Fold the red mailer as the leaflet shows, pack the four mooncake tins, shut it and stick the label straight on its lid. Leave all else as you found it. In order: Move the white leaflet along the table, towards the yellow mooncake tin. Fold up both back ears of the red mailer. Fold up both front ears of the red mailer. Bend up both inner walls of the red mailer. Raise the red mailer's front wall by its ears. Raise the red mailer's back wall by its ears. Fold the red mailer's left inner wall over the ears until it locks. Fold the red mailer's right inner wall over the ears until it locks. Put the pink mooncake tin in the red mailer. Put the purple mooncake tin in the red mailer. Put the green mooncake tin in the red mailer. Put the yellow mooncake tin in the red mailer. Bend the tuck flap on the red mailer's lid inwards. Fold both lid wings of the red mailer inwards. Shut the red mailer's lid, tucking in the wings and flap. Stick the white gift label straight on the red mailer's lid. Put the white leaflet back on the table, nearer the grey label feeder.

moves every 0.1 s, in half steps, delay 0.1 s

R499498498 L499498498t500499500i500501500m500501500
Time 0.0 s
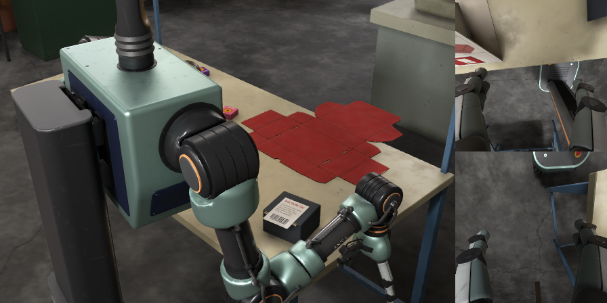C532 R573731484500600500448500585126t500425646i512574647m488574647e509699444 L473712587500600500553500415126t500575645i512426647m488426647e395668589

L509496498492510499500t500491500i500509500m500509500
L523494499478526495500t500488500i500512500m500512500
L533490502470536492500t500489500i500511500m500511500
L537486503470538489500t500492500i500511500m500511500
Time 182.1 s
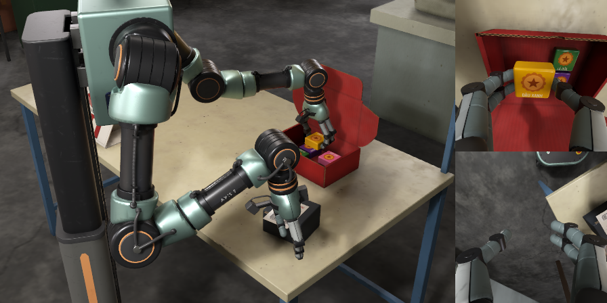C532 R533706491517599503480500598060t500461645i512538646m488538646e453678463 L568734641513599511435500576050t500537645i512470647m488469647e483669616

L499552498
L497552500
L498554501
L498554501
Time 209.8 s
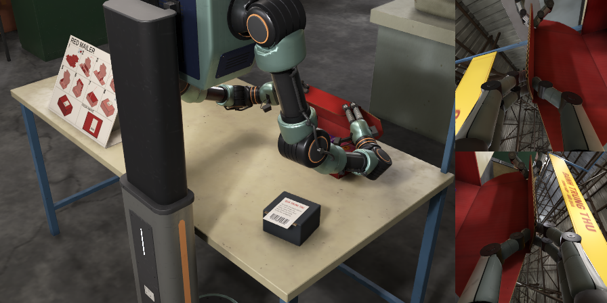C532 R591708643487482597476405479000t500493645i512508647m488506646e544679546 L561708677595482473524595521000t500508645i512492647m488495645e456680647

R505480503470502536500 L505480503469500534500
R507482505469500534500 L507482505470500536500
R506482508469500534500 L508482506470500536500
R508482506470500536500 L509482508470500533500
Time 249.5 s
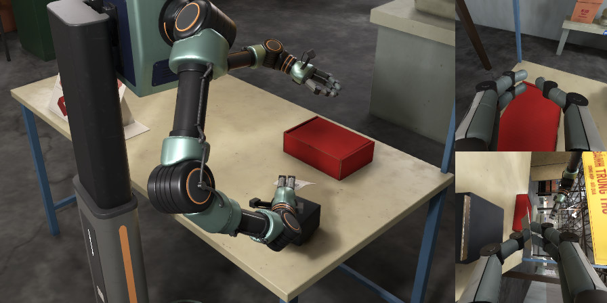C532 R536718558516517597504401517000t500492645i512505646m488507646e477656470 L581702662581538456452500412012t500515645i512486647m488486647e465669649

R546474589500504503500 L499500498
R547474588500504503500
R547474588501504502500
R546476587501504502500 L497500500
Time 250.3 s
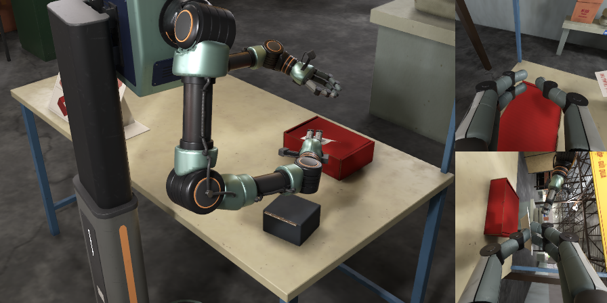C532 R559707599522516596508401514000t500492645i512505646m488507646e482677501 L581703662581538456452500412012t500515645i512486647m488486647e465669649

R546474587500504503500 L499500498
R546474587500504503500
R546474587501504502500
R547474588501504502500 L499498498
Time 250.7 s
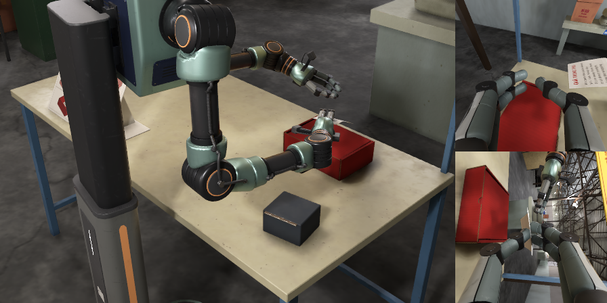C532 R570702618524516596511401513000t500492645i512505646m488507646e488681521 L581703662581538456452500412012t500515645i512486647m488486647e465669649

R543476579500504503500i500496499m500497498 L499500498
R527484551
R507494515
hold
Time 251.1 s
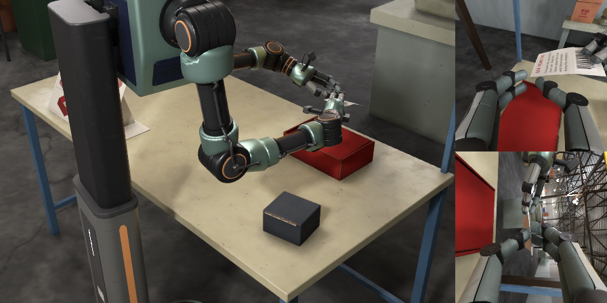C532 R579697634526515595512402512000t500492645i512505647m488507646e496681537 L582704662581538456452500412012t500515645i512486647m488486647e465669648

hold
R497498497
hold
hold
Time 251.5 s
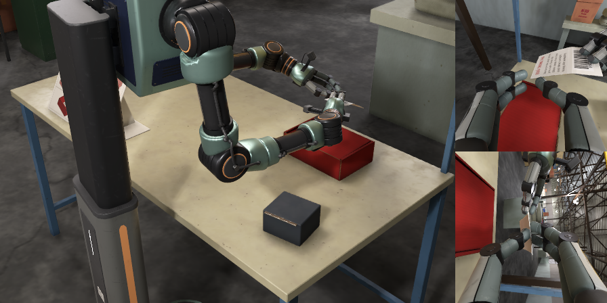C532 R579697634527515595512402513000t500492645i512505647m488507646e496681537 L581703661581538456452500412012t500515645i512486647m488486647e465669648

hold
L499498498
hold
hold
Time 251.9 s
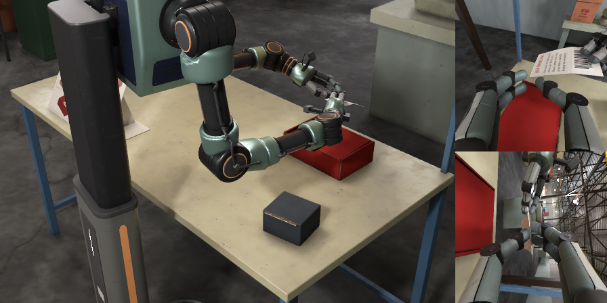C532 R579697634527516595512402513000t500492645i512505647m488507646e496681537 L582704662581538456452500412012t500515645i512486647m488486647e465669649

hold
B500504498
B502516493
B505531486
B507544481
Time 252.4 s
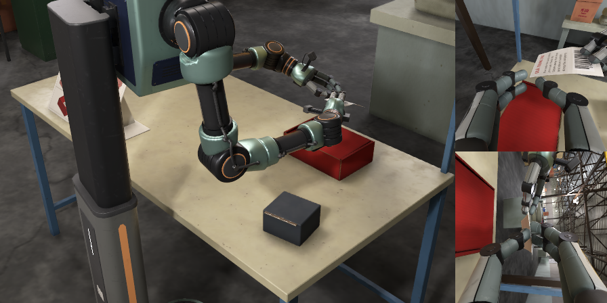C532 R579697634527515595513402512000t500492645i512505647m488507646e495681539 L582703662581538455451500413012t500515645i512486647m488486647e465669651

B508551478
Rt500505497m500498499 B508551478
B506541482
B504528487
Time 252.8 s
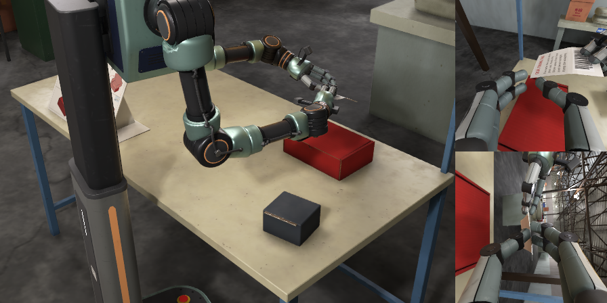C532 R574697647533516593513402512000t500492645i512505647m488507646e485681555 L579704674578538450446500416012t500515645i512486647m488486647e462669669

hold
hold
hold
hold
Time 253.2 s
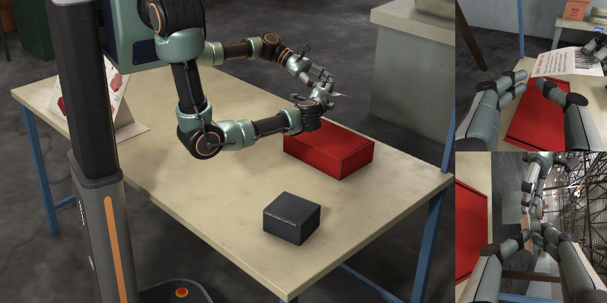C532 R574697650535516592513402512000t500492645i512505647m488507646e482681560 L579704677577538448444500417012t500515645i512486647m488486647e462669674

hold
hold
hold
hold
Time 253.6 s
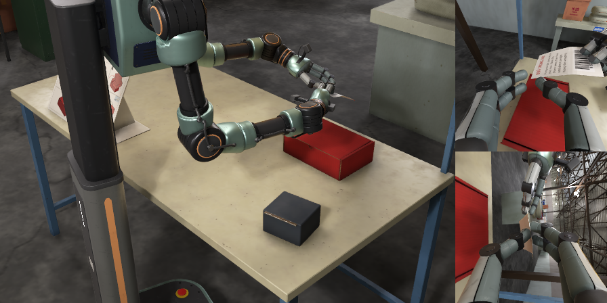C532 R574697649535516592513402511000t500492645i512505647m488507646e482681560 L579704676577538448444500417012t500515645i512486647m488486647e462669674

hold
hold
hold
R498506501e504508502 L498506501e504506502
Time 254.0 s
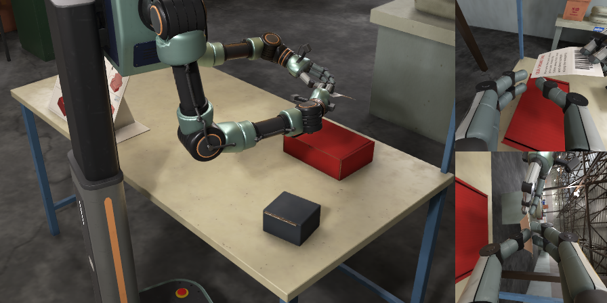C532 R574697649535515592513402511000t500492645i512505647m488507646e482681560 L579704676577538448444500417012t500515645i512486647m488486647e462669674

R498522501e504522502 L498520501e504520502
R497536500e503536500 L497536500e503534503
R499546498e503540500 L499546498e503538503
R499550498e504542502 L499550498e504540502
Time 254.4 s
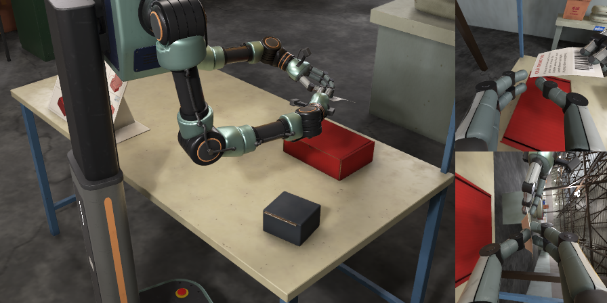C532 R574702650535516592513402511000t500492645i512505647m488507646e482685560 L579708677577538448444500417012t500515645i512486647m488486647e462673674

R499544498e504542502 L497546500e504540502
R497538500e503542500 L497540500e501540502
R497536500e501542502 L497536500e501540502
R497538500e503540500 L499536498e503540500
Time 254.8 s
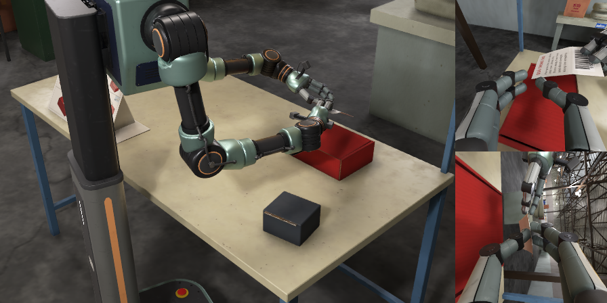C532 R574713649535516592513402511000t500492645i512505647m488507646e482695560 L579719677577538448444500417012t500515645i512486647m488486647e462682675

R499540498e503542500 L497540497e503540500
R499534498e503542500 L499534498e501540502
R499520498e501536502 L497520500e500536500
L497506500
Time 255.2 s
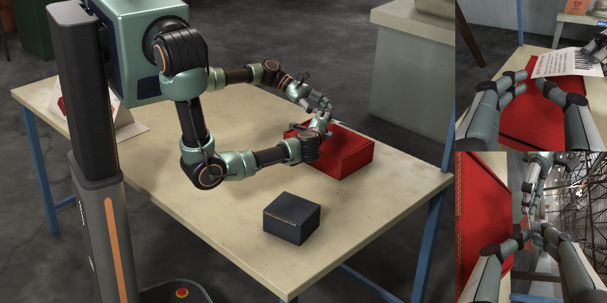C532 R574721649535515592513402511000t500492645i512505647m488507646e482704560 L579728676577538448444500417012t500515645i512486647m488486647e462692675

hold
Rt500505498i500495498m500498500
hold
hold
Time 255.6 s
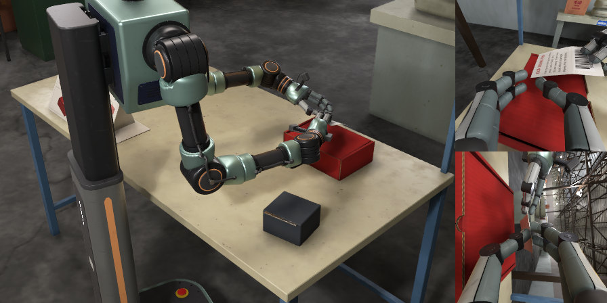C532 R574722649535515592513402511000t500492645i512505647m488507646e482706560 L579728676577538448444500417012t500515645i512486647m488486647e462694674

R507514505501500504500 L499498498
R513528510501500510500 L500498497
R515532511499500511500
R511528507496500511500 L500498497
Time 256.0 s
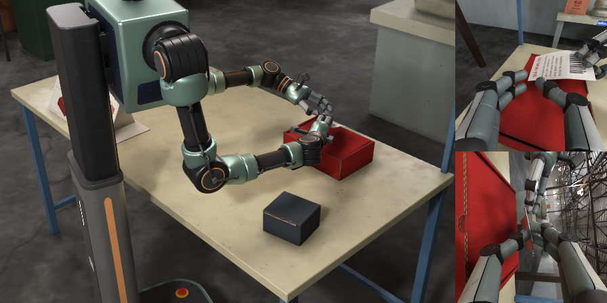C532 R575725651535516592517402511000t500492645i512505647m488508647e484705561 L579728676577538448444500417012t500515645i512486647m488486647e462694674

R503522503490500513500 L501498494
R496516498483500517500 L504500492
R493512495477498519500 L504502489
R493510495475498521500 L507502486
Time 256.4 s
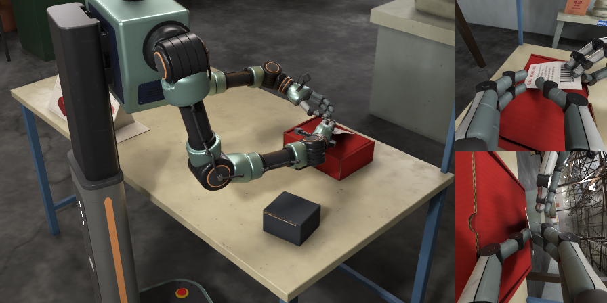C532 R576731652532526591527405518000t500492645i512505647m488508647e487705563 L580729676577538448444500417012t500515645i512486647m488486647e463694674

R495508494477500519500 L510504481
R495506494480500517500 L513504478
R495504497486500512500 L518508469
L526510460
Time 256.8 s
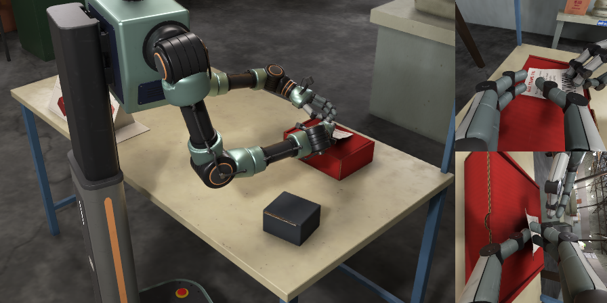C532 R575734650527545585540414533000t500492645i512505647m488508647e489704565 L582730672577538448444500417012t500515645i512486647m488486647e465693672

L525516458
R499498498 L520516465
L512518480
L504520492
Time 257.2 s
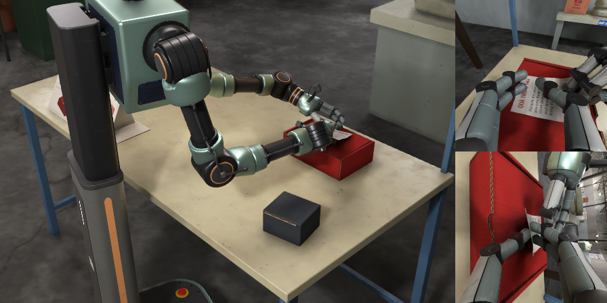C532 R575734650526548584542416535000t500492645i512505647m488508647e489704565 L588734664577538448444500417012t500515645i512486647m488486647e470689669

L499522498
Ri500496498m500496498 L497522500
L496514501
hold
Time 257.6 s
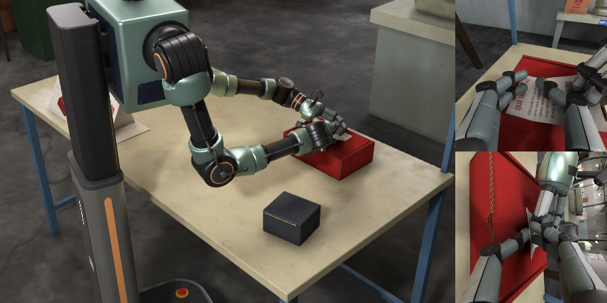C532 R575734650526548584541416535000t500492645i512505647m488507646e489704565 L589737663577537448444500417011t500515645i512486647m488488646e473687670

Rt500505498m500498500 Lm500497502
L494512499
Lm500496502
Lm500495502
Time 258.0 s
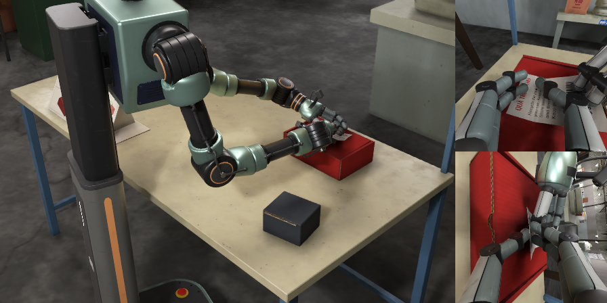C532 R575734650526548584541416535000t500492645i512505647m488507646e489704565 L589737663577537448444501417010t500515645i512486647m488489645e473686671

hold
Lm500494503
Lm500493503
hold
R501500502 Lm500492503
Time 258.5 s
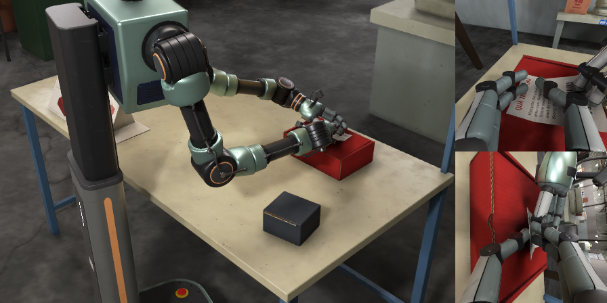C532 R575734650526548584541416535000t500492645i512505647m488507647e489704565 L589737663577537448444501417010t500515645i512486647m488489646e473686671

hold
Lm500492503
Lm500492503
R501498502497500503500t500502499i500498499m500499499 Lm500491503
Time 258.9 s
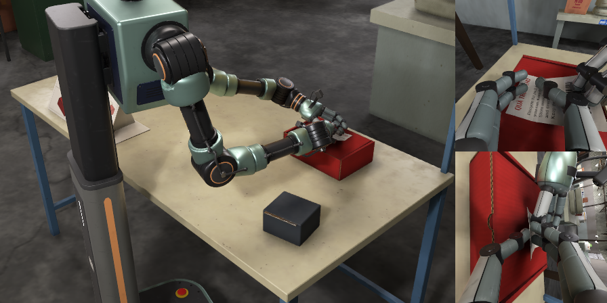C532 R575734650526548584541416535000t500492645i512505647m488507647e489704566 L589737663577537448444501417011t500515645i512486647m488488646e473686671

R504498502492500506500t500499500i500499500m500499500
R504498502492500509500t500498500i500502500m500502500
R504500502492500509500t500497500i500503500m500503500 Lm500491503
R504500502494500508500t500496500i500504500m500505500
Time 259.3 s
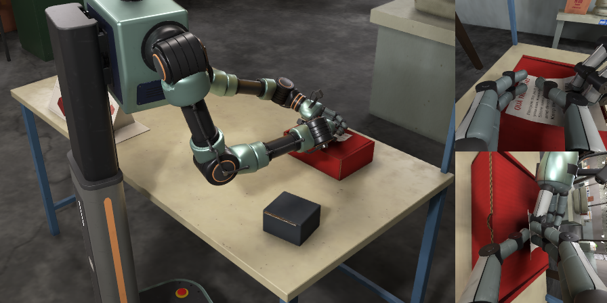C532 R575734650524552582545419538000t500490645i512506647m488506646e491703567 L589737663577537448444501417011t500515645i512486647m488487646e473686671

Rt500494500i500510500m500507500 Lm500490504
R500498500498500501500t500493500i500511500
R496498495t500494500i500512501
R492498494t500496500i500510502
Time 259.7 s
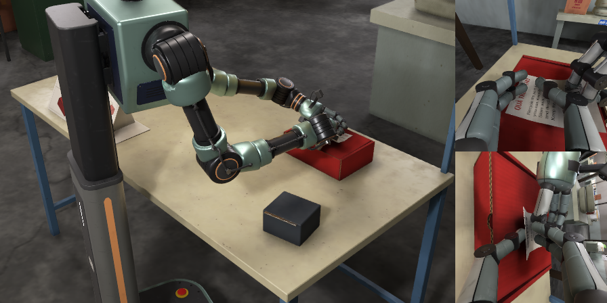C532 R576734651522555580548422541010t500484645i512510645m488513646e492703568 L589737663577537448444501417011t500515645i512486647m488487646e474686671

R489500491i500508502m500501500
R485500489 Lm500488504
R483500486t500500499i500501500 Lm500486504
R484498487t500501499i500496500
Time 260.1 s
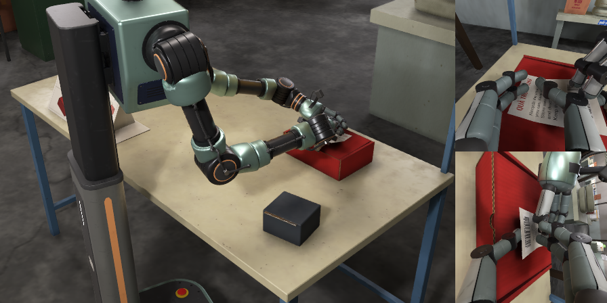C532 R575734650522555580547422541019t500480646i512519647m488515646e491704567 L589737663577537448444500417010t500515645i512486647m488490646e473687670

R485500489 Lm500483505
R487500490t500501499i500496500 Lm500482505
Rt500502499 Lm500481505
Lm500480505
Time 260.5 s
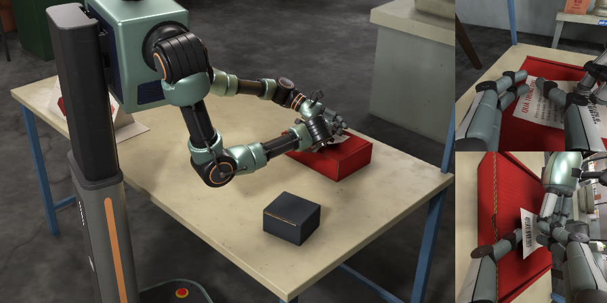C532 R572734648522555580547422541017t500481646i512516647m488515646e488704565 L589737662577537448444500417009t500515645i512486647m488490645e473687670

Rt500502500 Lm500479505
hold
R496500495497500503500 L495514504m500480505
R497504497494500508500 L495516504m500480505
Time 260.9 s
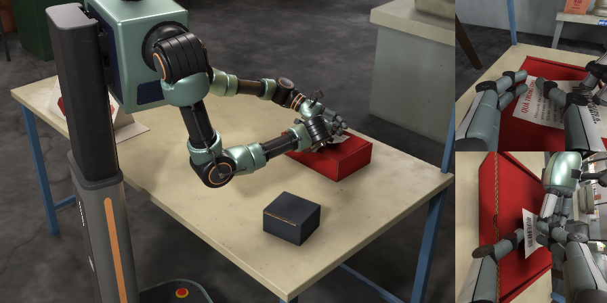C532 R572734647522555580547422541015t500483646i512515647m488515646e488704565 L589737662577537448444500417011t500515645i512486647m488488646e473687670

R499504498491500511500 Lm500481505
R500504500489500512500 L494518502500500503500m500488503
R499502498490500513500 Lm500492502
R499502498490500513500 Lm500494502
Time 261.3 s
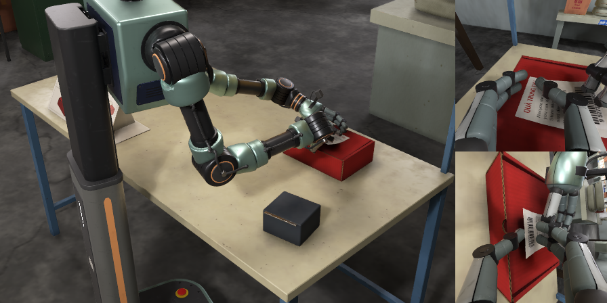C532 R571735647518561577552428545015t500483645i512515647m488515646e490704566 L589737662577536448444501417016t500515645i512486647m488477649e474686671

R497502497491500511500 Lm500496502
R495502497492500506500t500501500 Lm500497502
Lm500498501
L493518498m500499501
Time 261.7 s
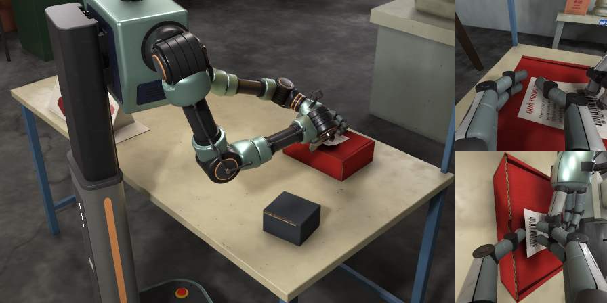C532 R570736646513567573558435550014t500483645i512515647m488515646e492703568 L589737663578536448444502417015t500515645i512486647m488479649e474686671

Lm500500501
Lm500501500
Lm500502500
L492512496m500503499
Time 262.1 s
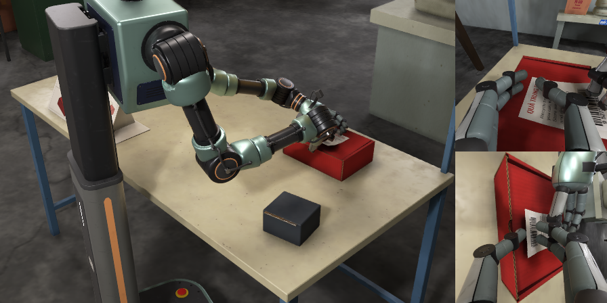C532 R570736646513568573558435550014t500484645i512515647m488515646e492703568 L589737663578536448444502417015t500515645i512486647m488480649e474686671

L492498496m500504499
R499498498 L489488496m500505499
L488482492m500506498
L485480489
